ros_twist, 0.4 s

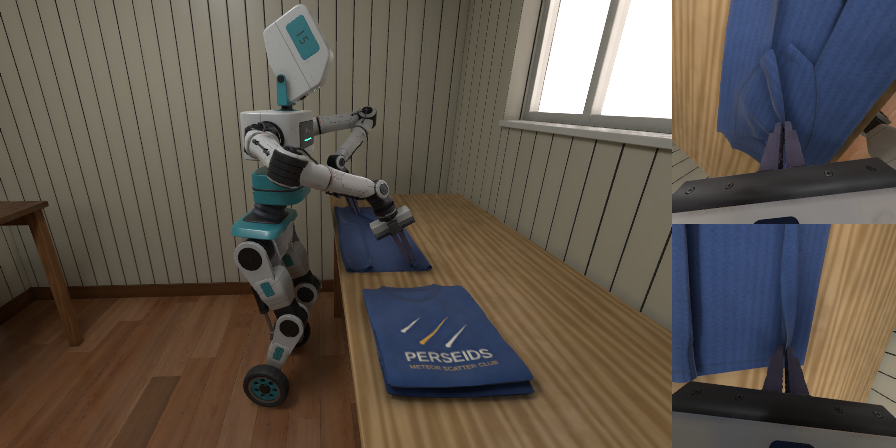R 549 -273 29, 46 10 -88, 86 19 47, 5. L 321 176 34, 31 30 -90, -64 -63 -43, 5. Base. Camera 478 -1264 507, -16 92 -35, 99 17 0

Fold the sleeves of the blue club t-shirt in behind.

right_twist: {linear: {x: 0.002, y: 0.000, z: 0.007}, angular: {x: -0.06, y: 0.24, z: 0.00}}
right_gripper: {position: 0.052}
left_twist: {linear: {x: 0.001, y: 0.002, z: 0.008}, angular: {x: -0.15, y: 0.17, z: -0.01}}
left_gripper: {position: 0.047}
cmd_vel: {linear: {x: 0.000, y: 0.000}, angular: {z: 0.000}}
